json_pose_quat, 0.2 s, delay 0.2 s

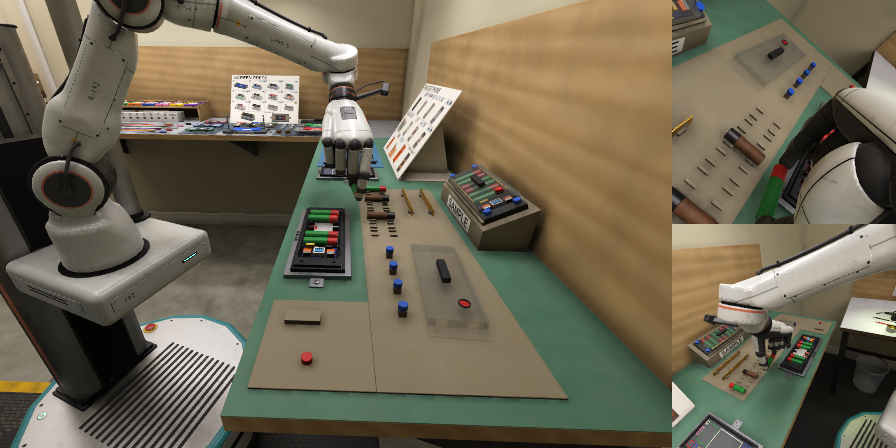R 542 316 888, 1 2 -100, 48 -88 -1, 38, tips 21 26 177, 21 106 178, 9 64 89, -15 61 79, -31 59 72. Base. Camera 749 -343 1143, -32 83 -46, 93 37 1
{"arm": {"position": [0.542, 0.316, 0.888], "rotation": [0.007, -0.968, -0.249, -0.010], "gripper": 0.038, "thumb": [0.021, 0.026, 0.177], "index": [0.021, 0.106, 0.178], "middle": [0.009, 0.064, 0.089], "ring": [-0.015, 0.061, 0.079], "little": [-0.031, 0.059, 0.072]}, "base": [0.000, 0.000, 0.000]}

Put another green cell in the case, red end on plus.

{"arm": {"position": [0.533, 0.276, 0.886], "rotation": [0.002, -1.000, 0.009, 0.000], "gripper": 0.023, "thumb": [0.022, 0.042, 0.175], "index": [0.023, 0.089, 0.175], "ring": [-0.015, 0.062, 0.079], "little": [-0.030, 0.059, 0.073]}}
